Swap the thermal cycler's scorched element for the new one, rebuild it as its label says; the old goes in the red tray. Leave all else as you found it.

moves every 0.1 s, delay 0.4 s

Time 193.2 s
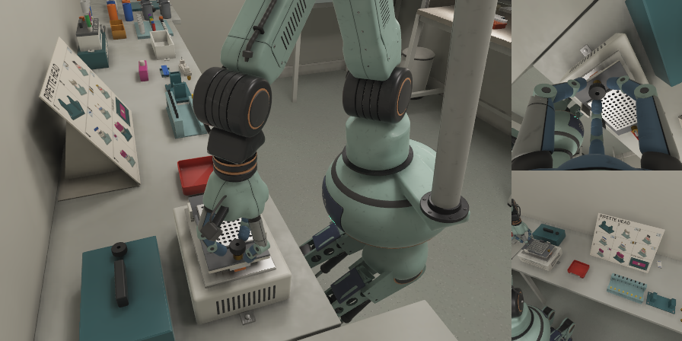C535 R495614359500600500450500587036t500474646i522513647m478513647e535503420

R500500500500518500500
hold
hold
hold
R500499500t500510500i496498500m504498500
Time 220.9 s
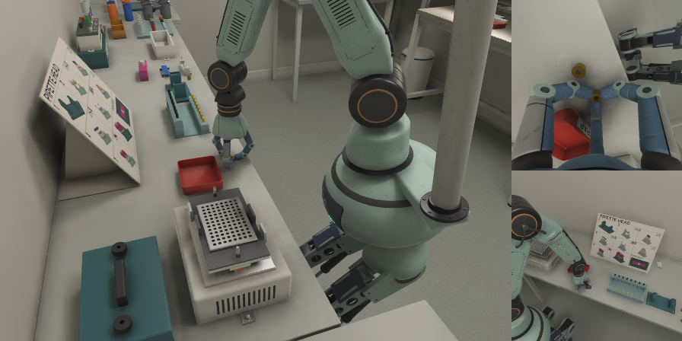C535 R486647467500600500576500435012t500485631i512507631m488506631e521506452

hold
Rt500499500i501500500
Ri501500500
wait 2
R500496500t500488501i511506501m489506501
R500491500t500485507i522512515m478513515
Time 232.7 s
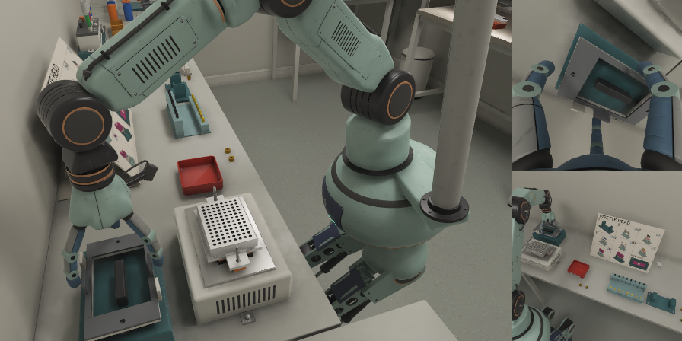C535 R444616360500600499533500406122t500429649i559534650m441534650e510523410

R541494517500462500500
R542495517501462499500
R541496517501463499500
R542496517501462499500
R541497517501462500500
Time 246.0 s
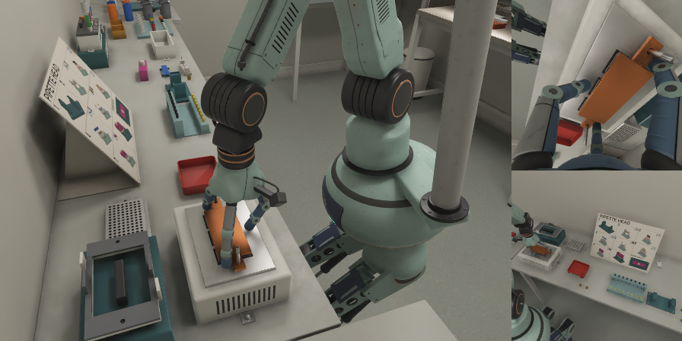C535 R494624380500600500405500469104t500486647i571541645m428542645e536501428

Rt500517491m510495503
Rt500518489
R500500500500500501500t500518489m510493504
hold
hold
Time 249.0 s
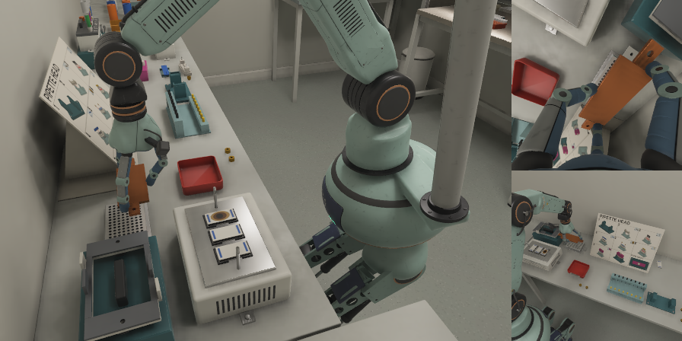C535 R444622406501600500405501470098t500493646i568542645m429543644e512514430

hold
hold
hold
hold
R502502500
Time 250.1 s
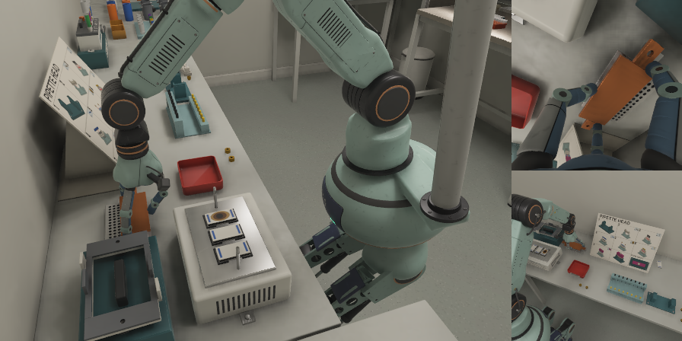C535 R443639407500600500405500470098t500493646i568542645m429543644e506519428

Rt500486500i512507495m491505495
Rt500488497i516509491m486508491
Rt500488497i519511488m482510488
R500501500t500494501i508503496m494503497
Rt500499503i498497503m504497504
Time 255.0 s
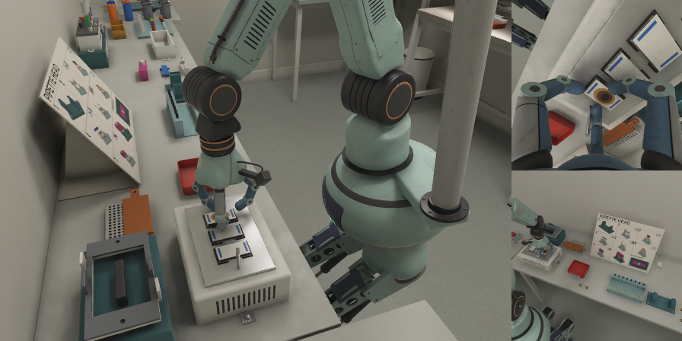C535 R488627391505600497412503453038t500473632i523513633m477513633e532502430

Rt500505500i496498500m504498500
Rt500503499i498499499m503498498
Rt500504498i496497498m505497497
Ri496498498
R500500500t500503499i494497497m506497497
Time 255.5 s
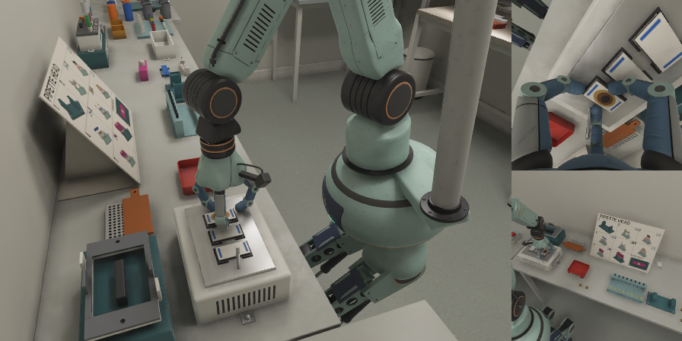C535 R488627391505600497412503453036t500474632i522513632m477513633e532502430

hold
hold
hold
R500498500
R500496500
R500495500i494498498m505499498
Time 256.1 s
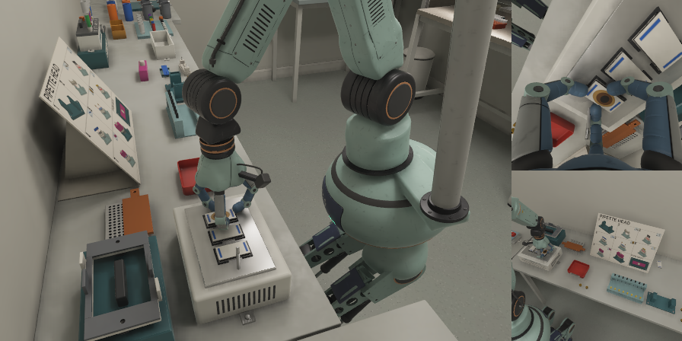C535 R488627391505600497412503453032t500478631i522512632m479511632e532502430

R500495500t500500499i495498498m504500499
R500495500
hold
Rm505499498
R500502500t500501500i494498497m506498497
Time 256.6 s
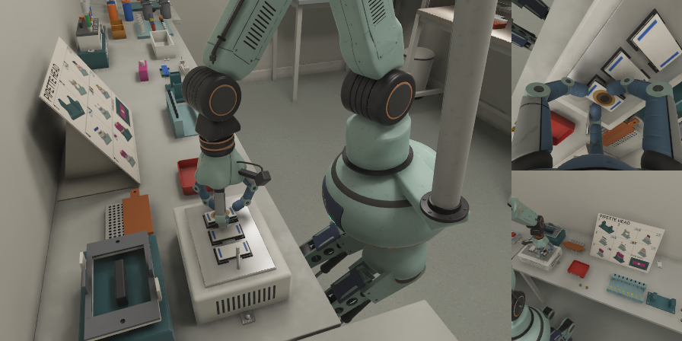C535 R488626391505600497412503453031t500478631i522511632m479511632e533501431

R500505500
R500506500
R500504500
R500503501
hold
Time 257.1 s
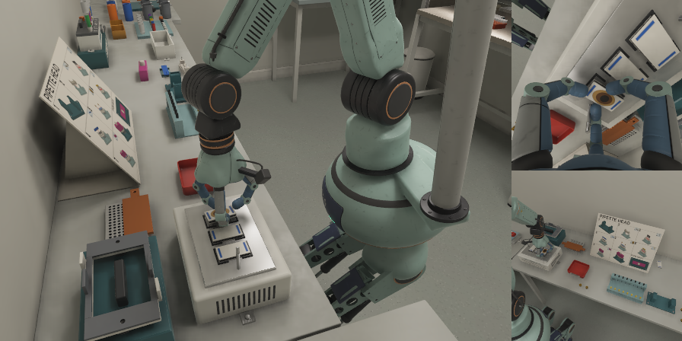C535 R488625391505600497412503453031t500478630i522510632m479511632e534501431

R500502500
Rt500501500
Ri493499497
Ri495499498m504499499
Ri498500500m502500500
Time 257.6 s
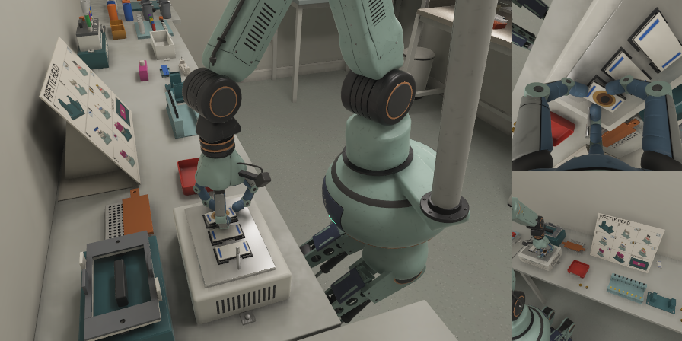C535 R488627391505600497412503453030t500478630i522510632m479510632e533502430

Rt500499500i501501500m499501500
Rt500498500i502501500m498501500
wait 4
Rt500500502i498502500m501501500
Rt500502501i495500499m504499499
Rt500504500i493498498m506498498
Rt500503499
Rt500503499m506497498
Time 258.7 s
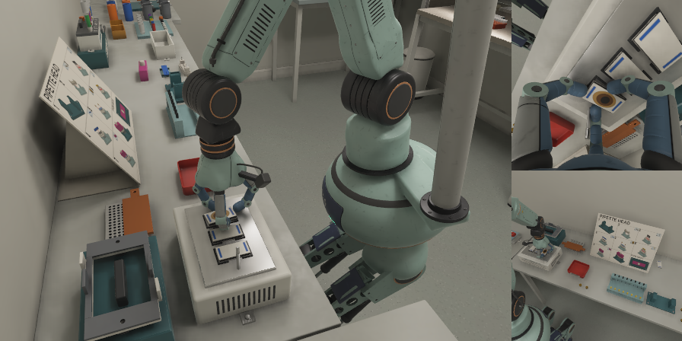C535 R488627391505600497412503453034t500476631i523511632m478512632e532502430

Ri494498497m506497497
hold
Rm506498497
hold
hold
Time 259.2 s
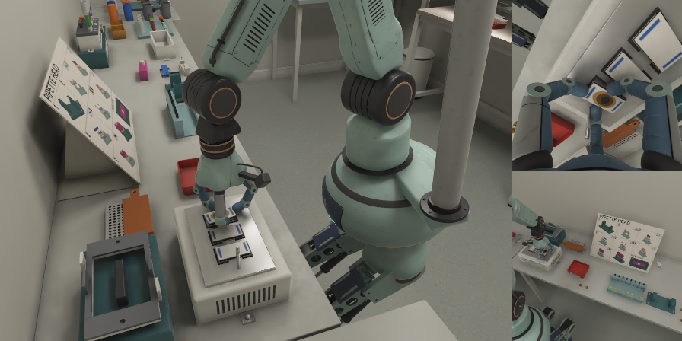C535 R488627391505600497412503453030t500479631i521511632m479511632e532502430

R500494500
R500487500
R500483500
R501482501
R500482500
R500482500
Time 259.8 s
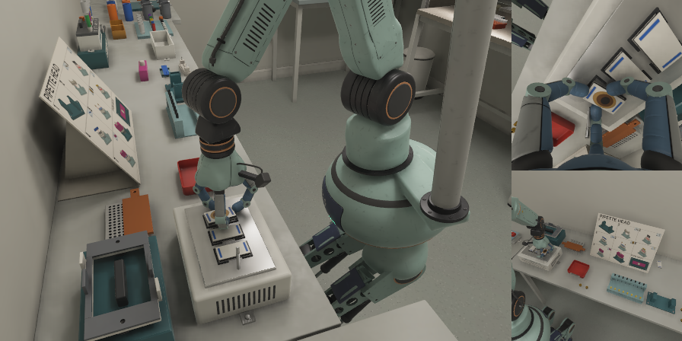C535 R488625391505600497412503453030t500479631i521512632m479511632e534501431

R500482500
R500482502500499500500
R496482513500495500500m506499498
R491484526500489501500
R486491538500484502500
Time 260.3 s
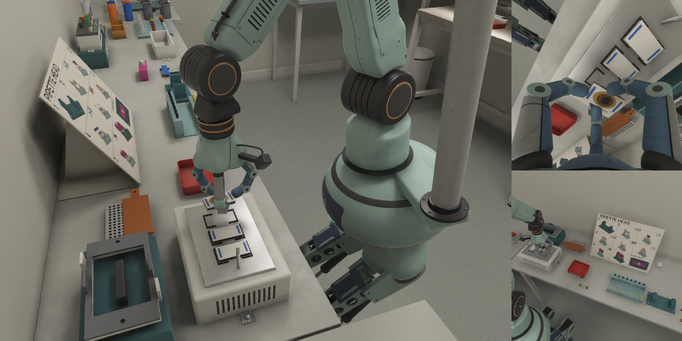C535 R488615391505600497412503453030t500479631i521512632m479511632e539498435

R484500546501480502500
R484509547501479502500
R485516545501480501500
R485523544501482501500
R485528544501482502500
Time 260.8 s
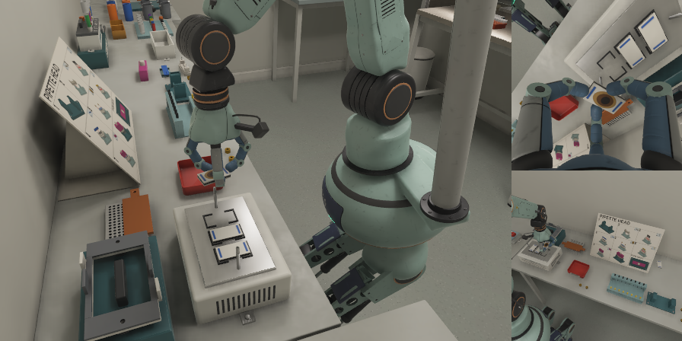C535 R483608403504600497422501437030t500479631i521512632m480511632e544496440

R485531544501481502500
R485531542502481502500
R485533540502482502500
R487533537501484501500
R491529526501489501500
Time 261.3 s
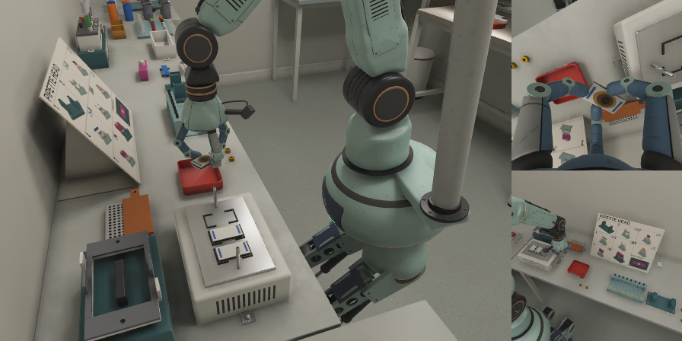C535 R475619428502600498450499413030t500479631i521512632m480511632e536499441

R496522513501494501500m506499497
R499512504
hold
hold
Ri493498497
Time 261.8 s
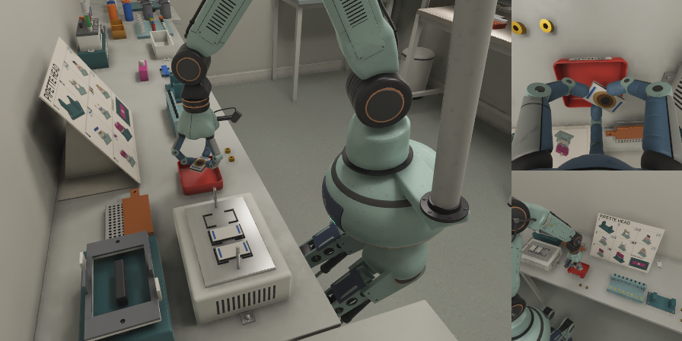C535 R469635446500600499475500403030t500479631i521512632m480511632e523505444

hold
hold
R501507501
R502514502500501500500
R501518501
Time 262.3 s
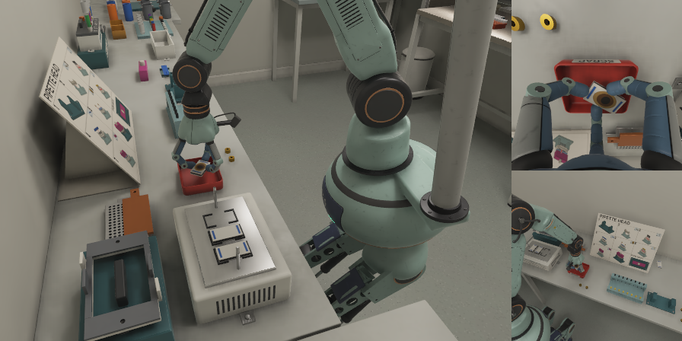C535 R469637446500600500476500403030t500479631i522511632m480511631e522505444

R500518500
R500513500
R500508500
R500504500
Rt500501500
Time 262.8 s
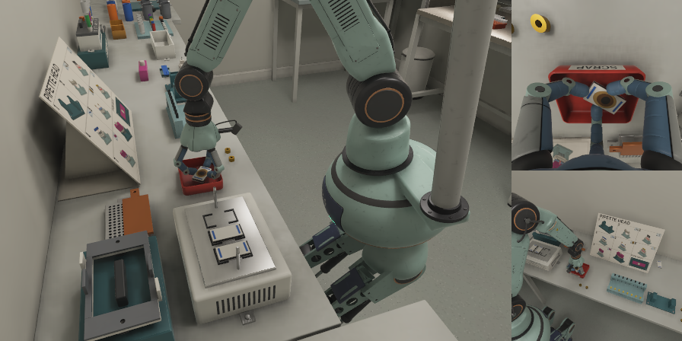C535 R469644447500600500475500403030t500479631i522512632m480511631e517508444

hold
hold
Ri497499499m503499499
Rt500500499i499500500m501500500
Rt500498500i502501500m498501500
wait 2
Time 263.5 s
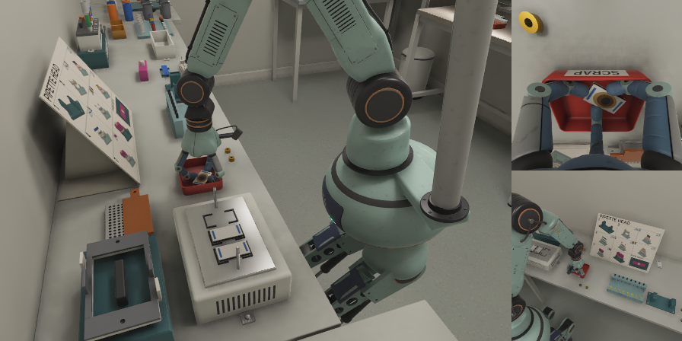C535 R469646447500600500475500403030t500479631i521512632m480511631e516509444

hold
R500495500t500494500i506503501m494504501
R500489500t500493501i507504502m492505501
R500484500t500493501i505503501m493504501
R500481500i501501500m498501501
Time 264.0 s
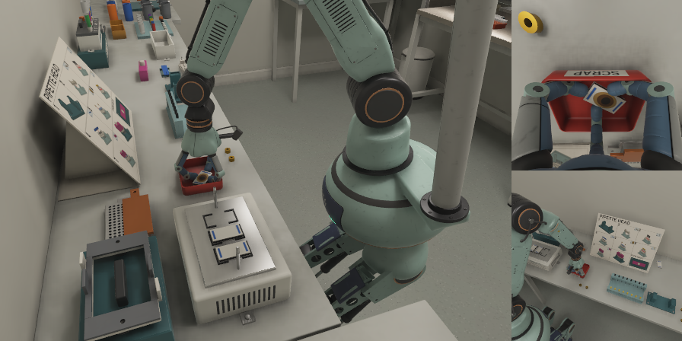C535 R469646447499600500475500403032t500477631i522512631m480511631e516509444

R499475500500499500500i499500500
R499469501500497500500
R498461501500495500500
R497453501500493500500
R496450501500492500500
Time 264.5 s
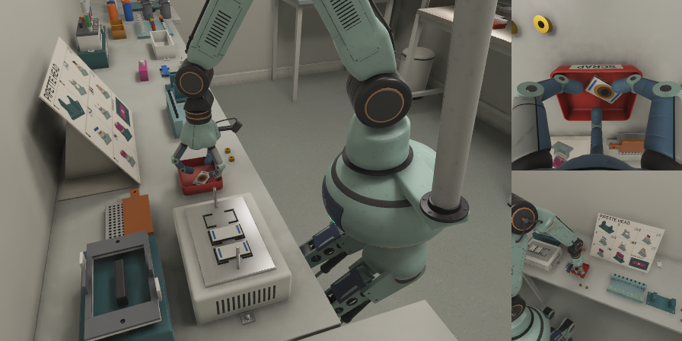C535 R469638447500600500475500403047t500469632i528516633m472516632e523505444

R496452501500491499500
R495459500500492499500
R496470500500493500500
R497485500500495500500
R498498500500497499500
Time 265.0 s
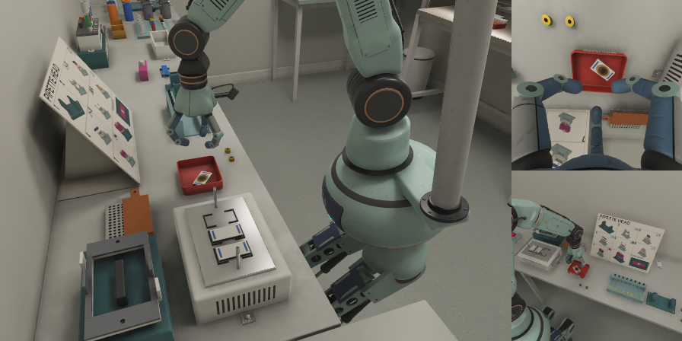C535 R468617447499600500485500401046t500469632i527516633m473515633e535499444

hold
hold
hold
hold
B500499500
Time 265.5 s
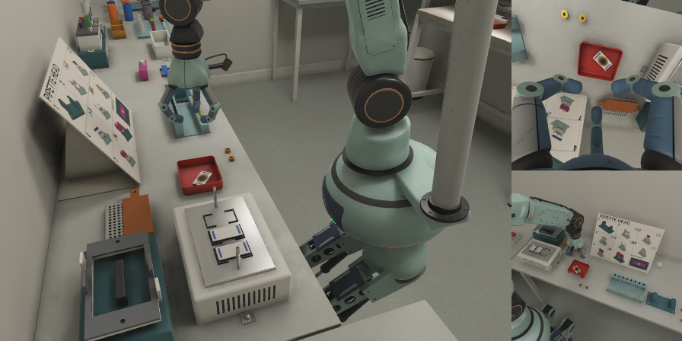C535 R466604447500600500497500400046t500469632i527516633m473515633e541497444

B500496500
R500500501 B501493500
B501489500
B502486500
B502484500
B503482500
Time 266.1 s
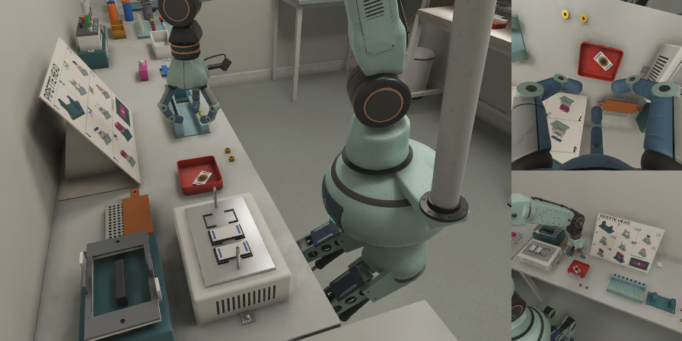C535 R465604449500600500497500400046t500469632i527516633m473515633e540497445

B503479499
B504476499
B504474500
B504471500
B504469500
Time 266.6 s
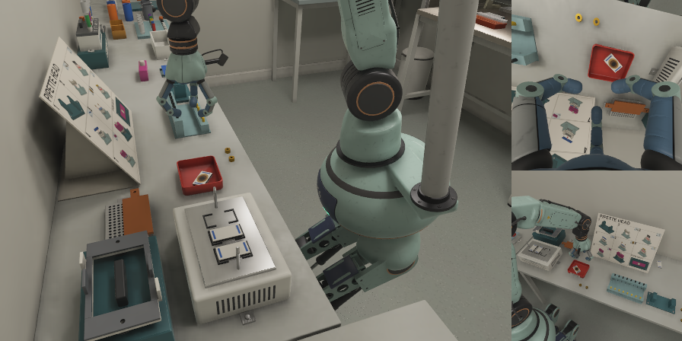C535 R463604458500600500497500400046t500469632i527516633m473515633e538497454

B505468500
B505466500
B505465499
B505464499
B505462499
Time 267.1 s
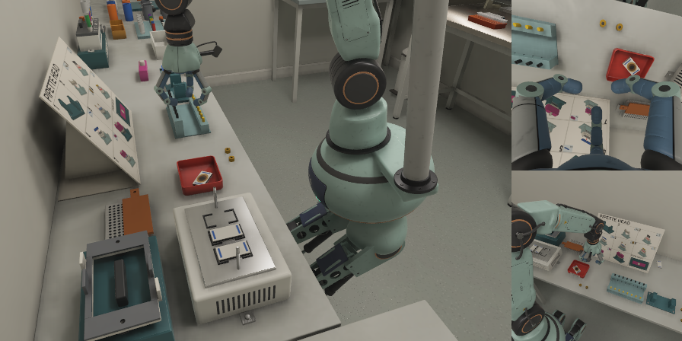C535 R458604473500600500497500400046t500469632i527516633m473515633e533497470

B506462500
B506461500
B506461500
B505460499
B505460499
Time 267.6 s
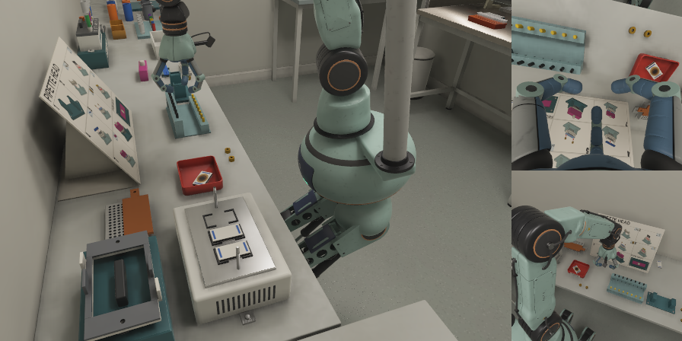C535 R451604493500600500496500400046t500469632i527516633m473515633e526497489

B506461500
B506462500
B506463499
B505463499
B505464500
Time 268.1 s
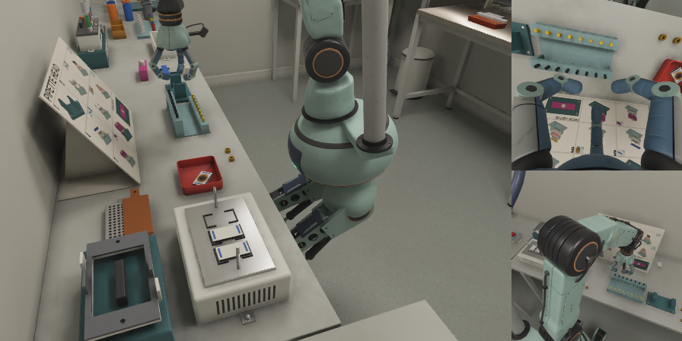C535 R445604514500600499496499400046t500469632i527516633m473515633e520497510

B505466500
B505468500
B504470500
B504472500
B504474499
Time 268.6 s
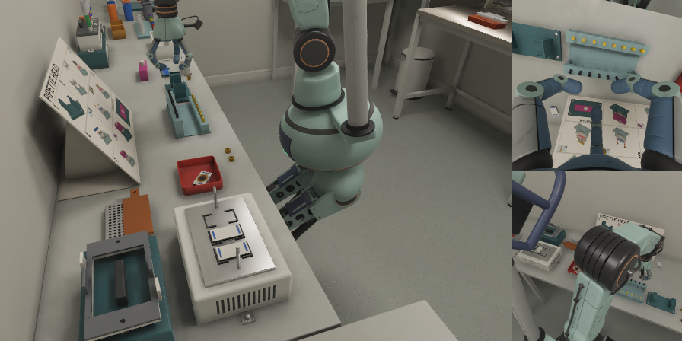C535 R439604533500600499496499400046t500469632i527516633m473515633e514497529

B504476499
B503478500
B502480500
B502483500
B502487500
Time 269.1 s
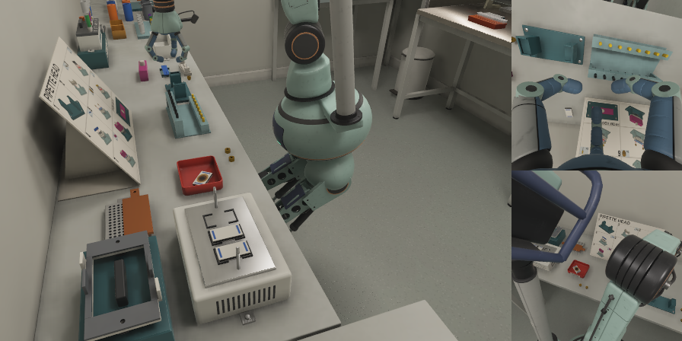C535 R434604548500600500496500400046t500469632i527516633m473515633e509497544

B502490500
B501492500
B501495500
hold
hold
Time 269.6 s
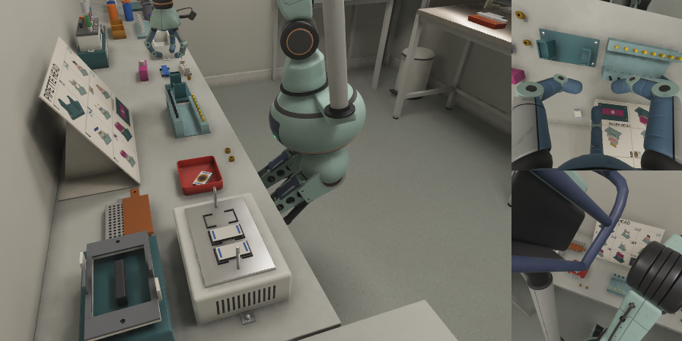C535 R431604556500600499496499400046t500469632i527516633m473515633e507497552

hold
hold
hold
hold
hold
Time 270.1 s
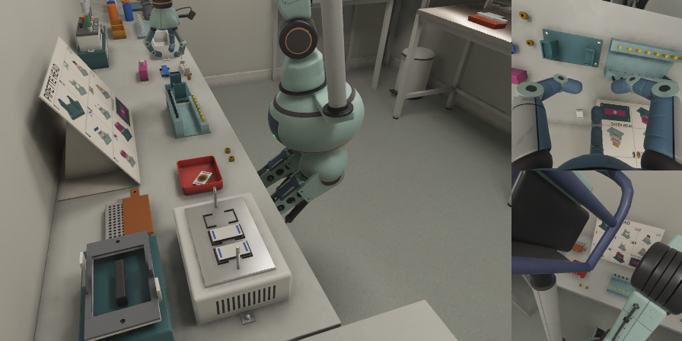C535 R431604557500600500496500400046t500469632i527516633m473515633e506497553

R492503501500498500500
R483506501500495500500
R471509502499491500500
R461513503499488500500
R455515504499487500500
R453516503499486500500
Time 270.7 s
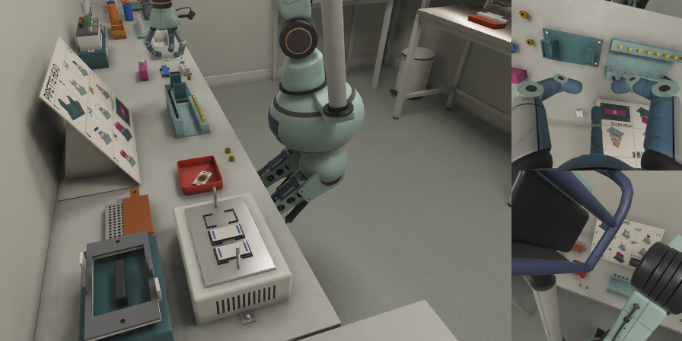C535 R429605557500600500498500400046t500469632i527516633m473515633e502498553

R453519500499487500500
R454521497499488500500
R456523492499489501500
R458525488499491501500
R461526484499492501500
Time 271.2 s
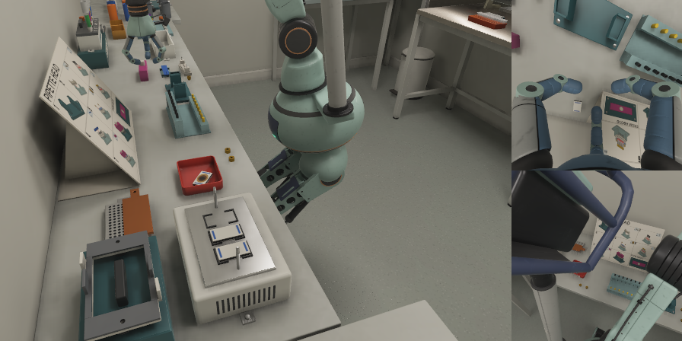C535 R406613559502600498521497402046t500469632i527516633m473515633e480510555

R462528482499493501500
R464528482499494501500
R466526483499495501500
R473523486499496501500
R480521489500497501500
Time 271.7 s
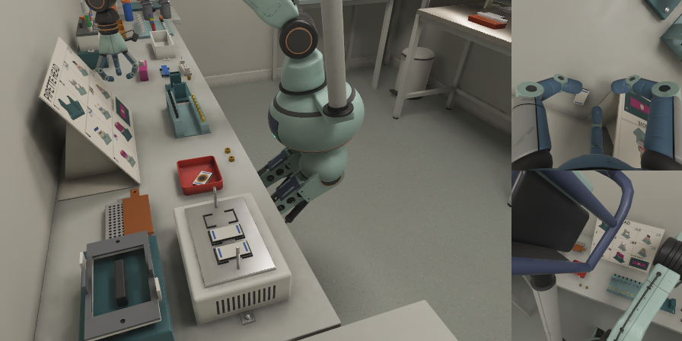C535 R383626553503600496539495408046t500469632i527516633m473515633e459530553

R487517491
R492514493
R496508496
hold
hold
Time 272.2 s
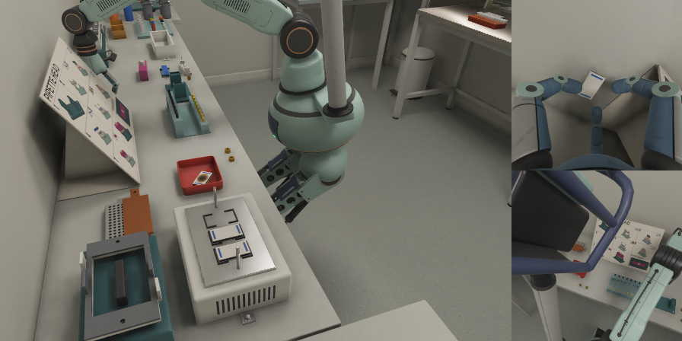C535 R369640546503600496546495412046t500469632i527516633m473515633e448548550

hold
hold
R502505500499500500500
R503510500
R502511501
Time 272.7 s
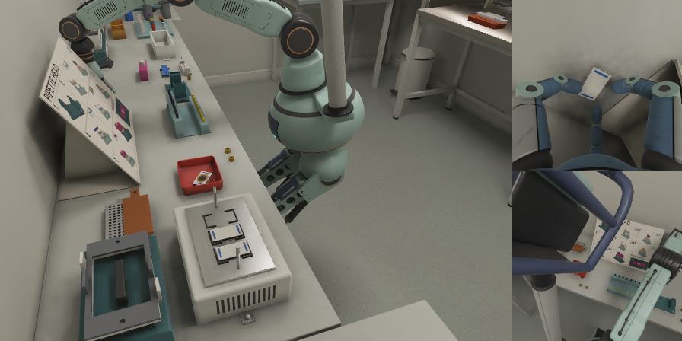C535 R367642544503600496546495411046t500469632i527516633m473515633e448550550

R501509501500499500500
R500505500
hold
hold
hold
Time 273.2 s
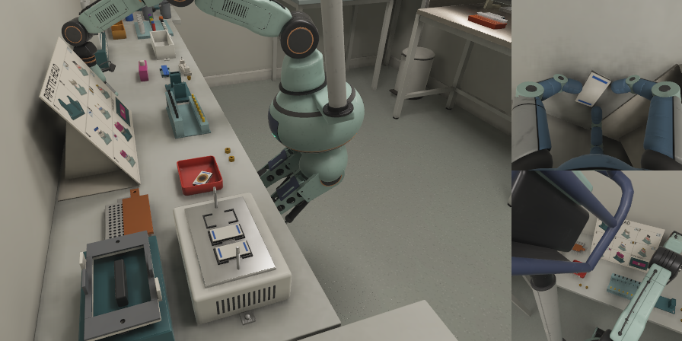C535 R368647544503600495547494412046t500469632i527516633m473515633e447551550

Rt500504501i496498500m504498500
hold
Rt500503500i496497500m504498500
Rt500500499i496497500m504497500
Rt500502499i498499499m502499499
Rt500505498i496497497m504497497
Rt500507497i494496496m506496496
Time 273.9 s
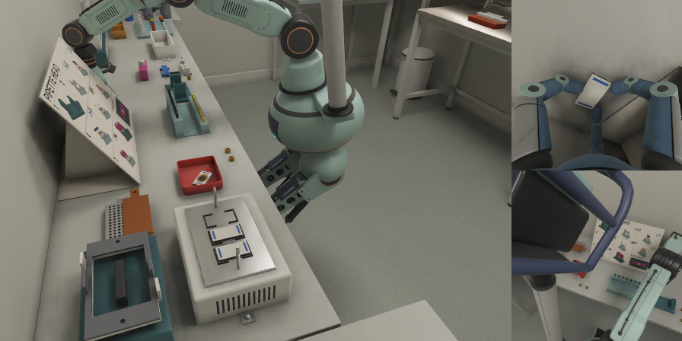C535 R368647544502600495547494412041t500471633i524514633m476514633e447551550

hold
Rt500507497i495495497m505495497
Rt500507498
hold
hold
R500496500
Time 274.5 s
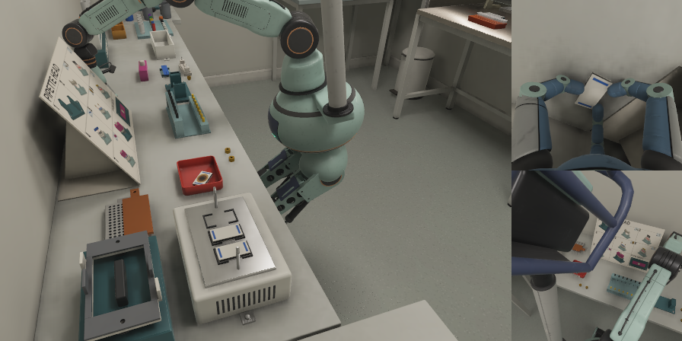C535 R368647544503600495547494412035t500472632i520514631m480514631e447551550

R500491501
R502488503
R506487506
R511484512
R516481516500501500500
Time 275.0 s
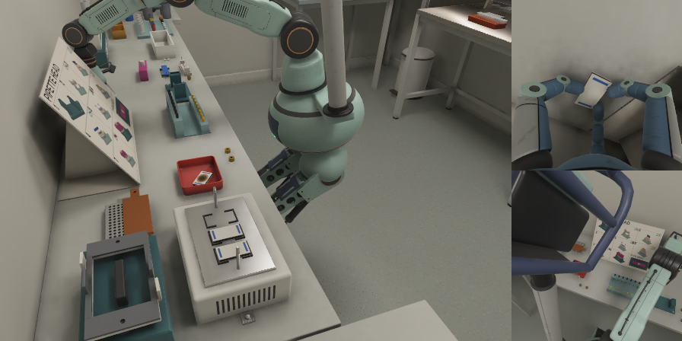C535 R368646544503600495547494412033t500472633i518514631m482514631e448550550

R521479517501504500500
R525478516501508500500
R532475515501515500500
R539473514502522499500
R544472513502526499500
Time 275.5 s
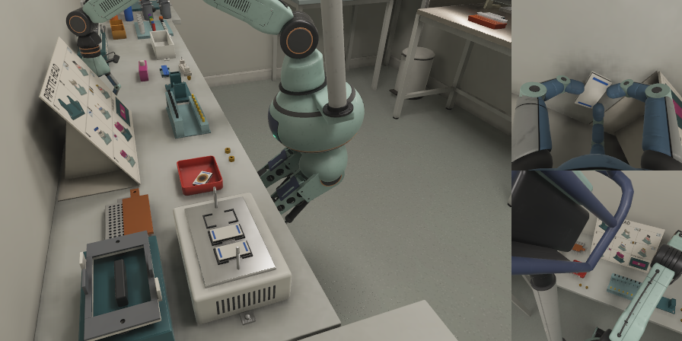C535 R374637550502600495546495411033t500472633i518514631m482514631e454538553

R544473511502528500500
R542476503502531500500
R540479494502536499500
R535483484501539499500
R530488477500540499500
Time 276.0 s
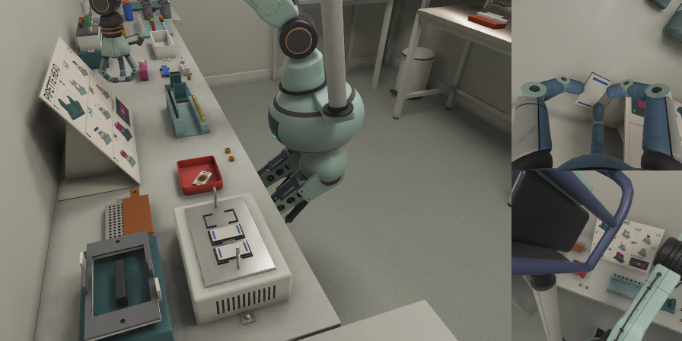C535 R394623558500600497511497401033t500472633i518514631m482514631e472516555

R527492472500541499500
R524493469500540499500
R523494468499540499500
R523495467499541500500
R523495468500541500500
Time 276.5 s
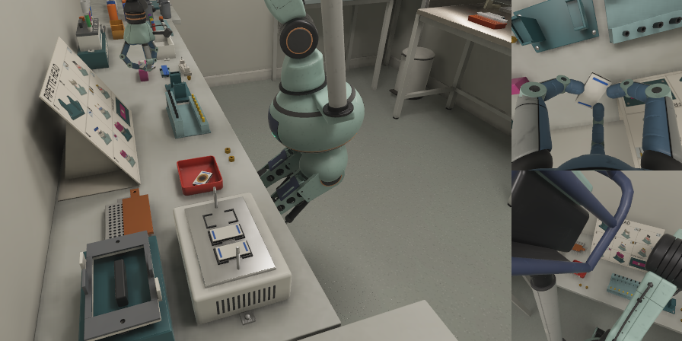C535 R413614551499600500444499417033t500472633i518514631m482514631e489504551

R523494468499541500500
R523494468499541500500
R524494468499541499500
R523494468499541499500
R523494468499541500500
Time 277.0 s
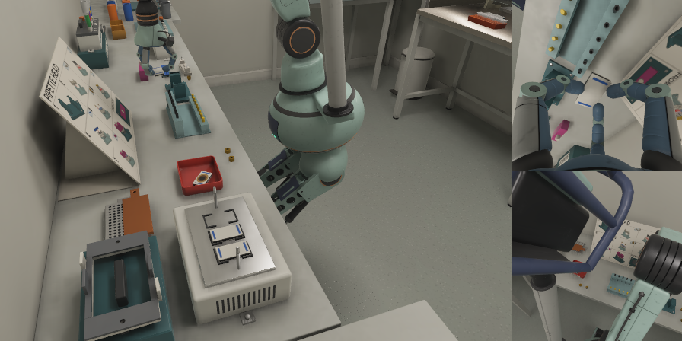C535 R426611533499600501402499478033t500472633i518514631m482514631e499500548

R523494468499541500500
R524495469499541500500
R522495470499540500500
R522494470499538500500
R517496477499529499500
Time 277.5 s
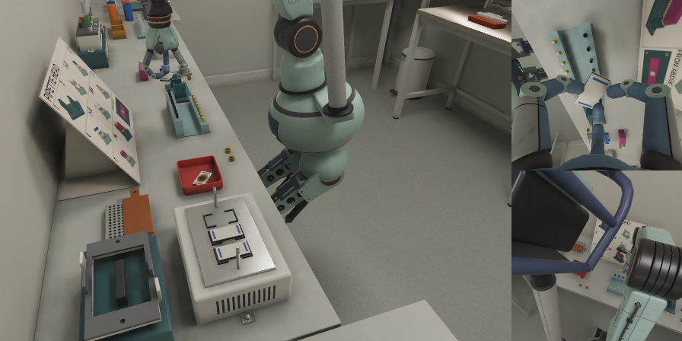C535 R437608517499600500411499545033t500472633i518514631m482514631e505498547

R511498485499520499500
R505499493499511500500
hold
hold
hold
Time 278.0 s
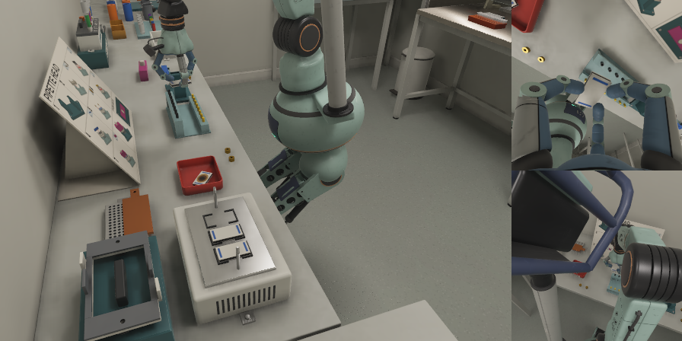C535 R450605501500600500463500593033t500472633i518514631m482514631e509497547

hold
B500501500
B500503500
B499505500
R500500499 B498508500
B498512500
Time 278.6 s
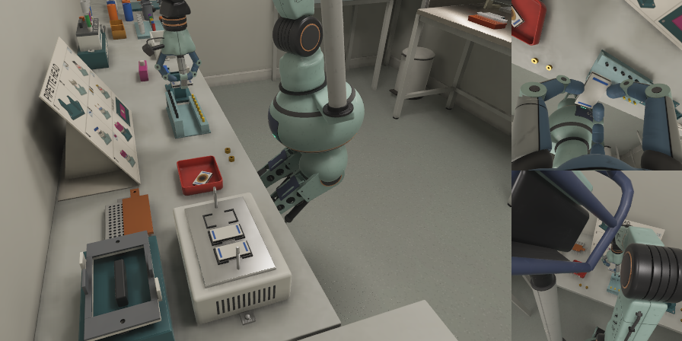C535 R450605500499600499469500595033t500472633i518514631m482514631e509497547

B498515500
B498517500
B497520500
B497522500
B496524500
